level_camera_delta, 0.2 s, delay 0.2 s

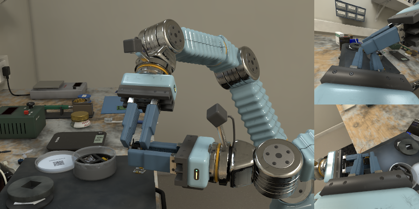R -38 231 562, -20 64 -74, -96 1 27, 22. L -33 257 561, -96 0 27, 27 0 96, 24. Camera 1181, 0 29 96, 100 1 0

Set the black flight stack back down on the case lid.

R500500500500500500490 L501500500500500501512
